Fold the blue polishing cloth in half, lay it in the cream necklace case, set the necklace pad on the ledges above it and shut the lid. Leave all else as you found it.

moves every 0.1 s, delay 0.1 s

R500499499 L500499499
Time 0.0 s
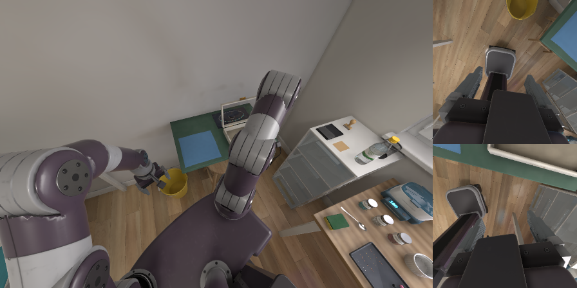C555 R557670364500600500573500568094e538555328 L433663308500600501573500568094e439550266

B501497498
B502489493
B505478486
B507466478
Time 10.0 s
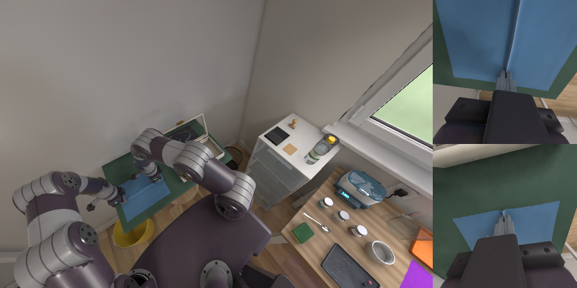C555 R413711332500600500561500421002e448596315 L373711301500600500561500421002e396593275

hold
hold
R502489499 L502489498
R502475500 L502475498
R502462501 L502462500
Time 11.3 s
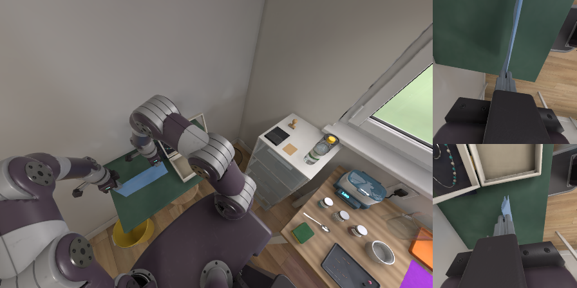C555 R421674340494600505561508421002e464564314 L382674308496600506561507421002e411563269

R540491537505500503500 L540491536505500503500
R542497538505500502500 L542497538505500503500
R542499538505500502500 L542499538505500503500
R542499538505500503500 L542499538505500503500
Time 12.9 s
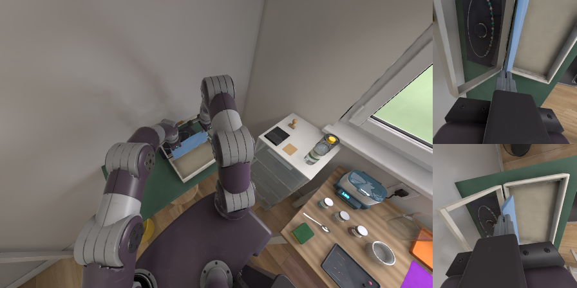C555 R478671397481596522559529425002e500564338 L439671365482596523559529425002e448580291

hold
hold
hold
R499499499
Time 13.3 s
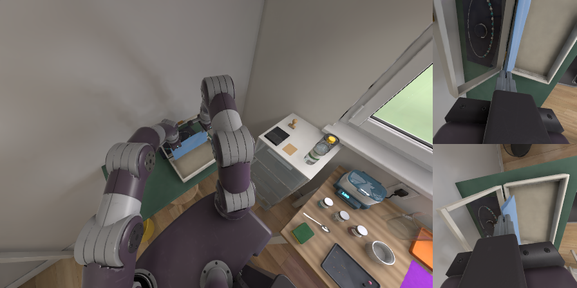C555 R479670397481596523559529425002e500564339 L439671365482596523559529425002e448580292

L499500498
hold
hold
hold
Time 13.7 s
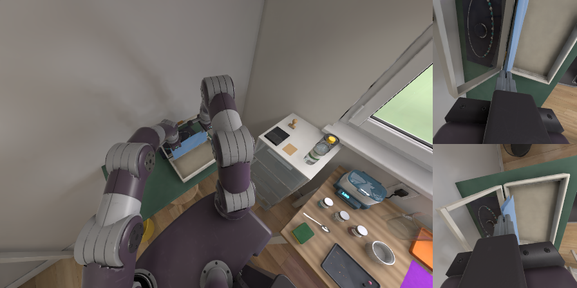C555 R478670397481596523559529425002e500564339 L439671365482596523559529425002e448580292

R500499498
hold
hold
hold
hold
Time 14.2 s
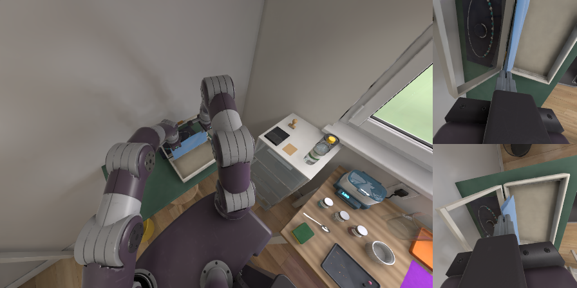C555 R478671397481596523559529425002e500564338 L439671365482596523559529425002e448580292

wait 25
R498509501 L497509502
R497520503501500500500 L496519503
R500527500 L498526500
R505527494 L503526494
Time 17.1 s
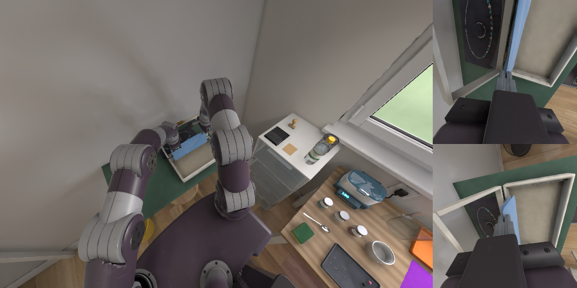C555 R477675398482596523559529425002e499567341 L438675366482596523559529425002e447584294

R510525486 L509525486500500501500
R513523481 L513523481
R514522480 L514522479
R515523480 L513523480
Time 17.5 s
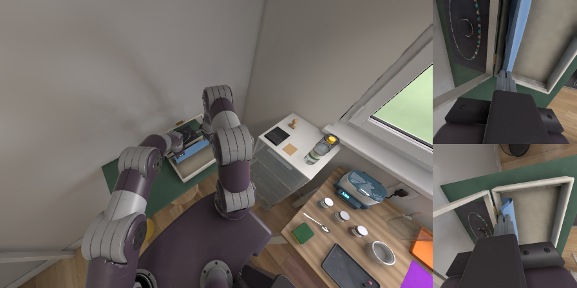C555 R482687393481595523559530425002e500573342 L442687361482596523559529425002e449588294

R514523480 L513523480
R514523480 L513523480
R514522480 L514523480
R514522481 L513522480
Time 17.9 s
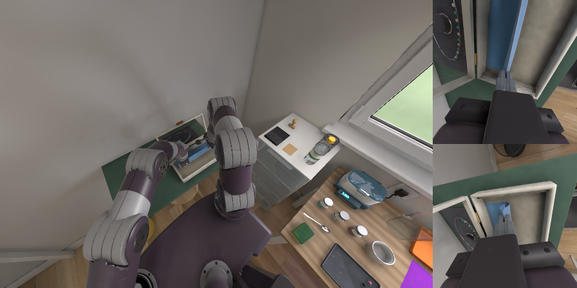C555 R487696386481595523559530425002e504581338 L447696354482596523559529425002e453590293

R513519483 L512520482
R511516485 L510517485501500500500
R509513487 L508513488
R507511489 L507510489
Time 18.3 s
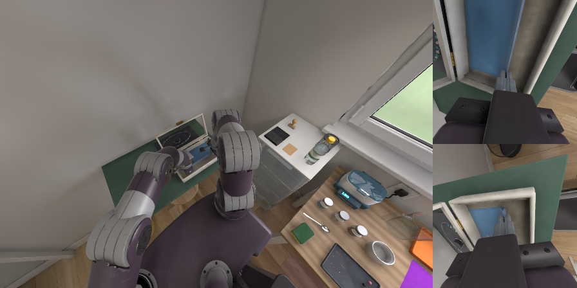C555 R492706379481595523559530425002e507588333 L452706347482596523559530425002e457594293

R504505493 L504505493
hold
hold
R500499499
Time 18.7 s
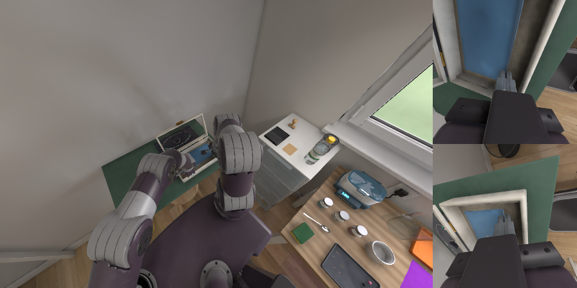C555 R494708377481595524559530425002e508591331 L454708345482596523559530425002e458596293

R500499499500500499513 L500499499500500500513
R501498499 L500498499
R500496500500500499517 L500496499500499500511
R500486500499500499500 L499486498499499500500
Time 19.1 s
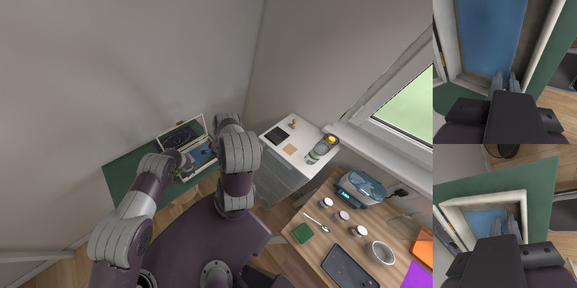C555 R494708377482596523559529425019e508591331 L454708345482596523559529425019e458596293

R499477498498500498509 L498477498498500499509
R495473497495500496500 L495473497495500496500
R491475496492500494500 L492476496492500494500
R486477494491500493510e479467531 L488478494490500492510e491491500
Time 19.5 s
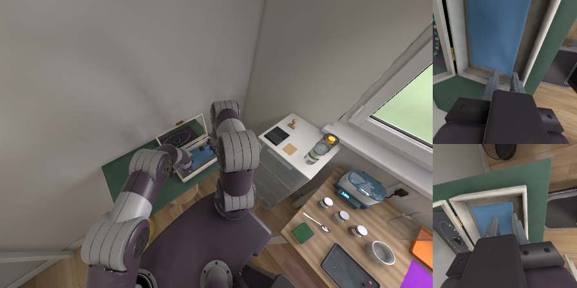C555 R492699377486597519560523424028e506582336 L452699345485597518560524424028e456589292

R475482484491500493500 L476482485490500492500
R463486472491500494508 L464485472491500492508
R456492463492500495500 L456491464493500494500
R457494464494500495504 L457494464494500495504
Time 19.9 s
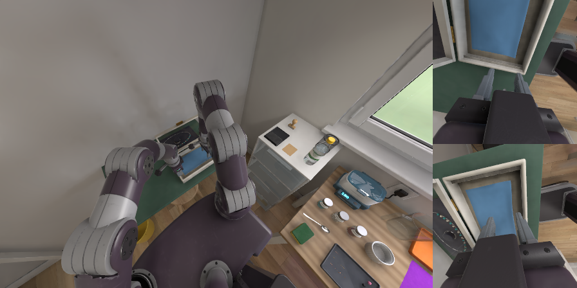C555 R481693369496600506562508422046e494570343 L441693337495600506562507422046e446583290

R466496471495500496500 L466497470495500497500
R475498478496500498500 L475498478496500498500
R487499488 L487499488
hold
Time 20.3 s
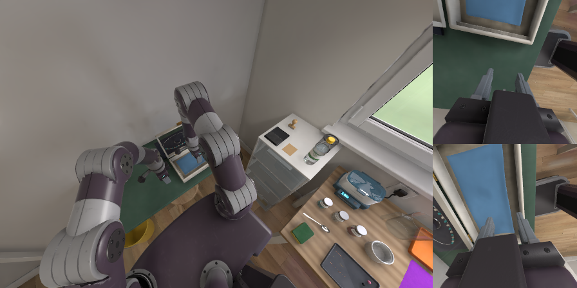C555 R469692359501600501562500421050e482569338 L429692327500600500562500422050e436578287

hold
R500499498
B500500501
B502502508
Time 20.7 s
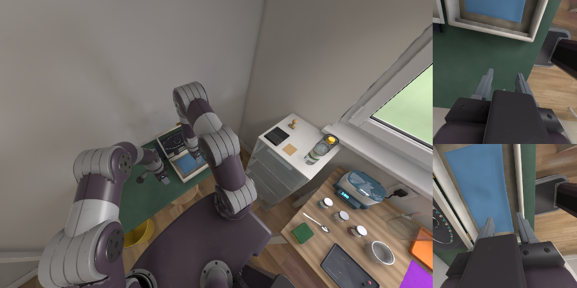C555 R468692358500600500562500421050e480569337 L428692326500600500562500422050e435578286

B505506523
B508511539
B510515554
B512518564
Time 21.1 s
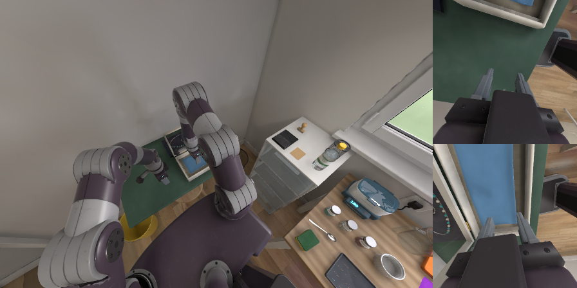C555 R467692358500600500562500421050e482569337 L427692326500600500562500422050e436578287

B513520570
B513520571
B513519568
B512518563
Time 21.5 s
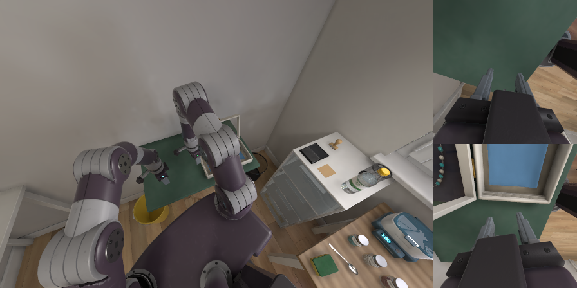C555 R468692358500600500562500421050e485569338 L428692326500600500562500422050e438578288

B510514552
B507510538
B504506522
hold
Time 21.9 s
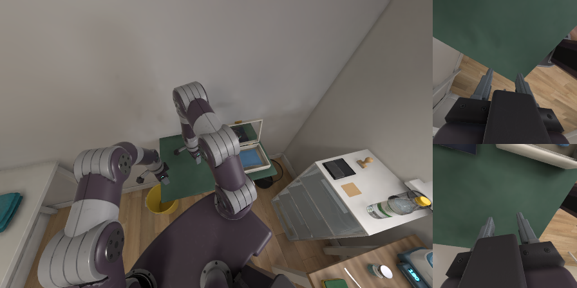C555 R469692358501600500562500421050e483569338 L429692326500600500562500422050e437578287

hold
hold
hold
hold
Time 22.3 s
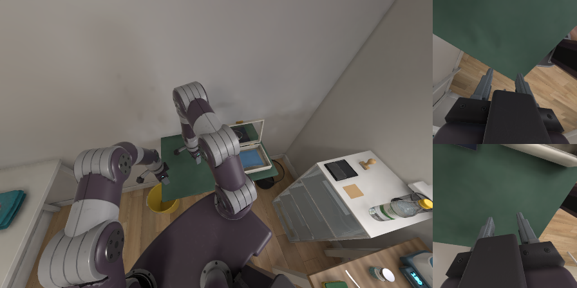C555 R468692358500600500562500421050e480569337 L428692326500600500562500422050e435578286

hold
hold
hold
R499501513500504500503 L494497494500504500500
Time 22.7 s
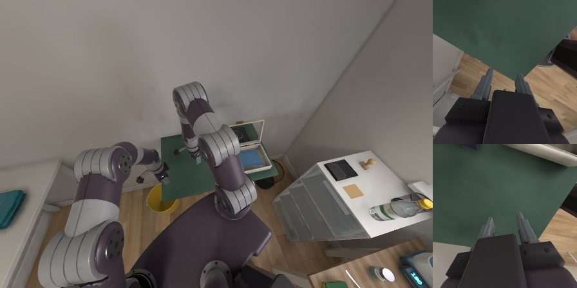C555 R468692358500600500562500421050e481569338 L428692326500600500562500422050e435578286

R497504529499508500506 L487494490500508500500
R496507544499512499500 L480492486500511500500
R496508552499514499503 L477491483500513500500
R496509556499515499500 L476489482500515500500
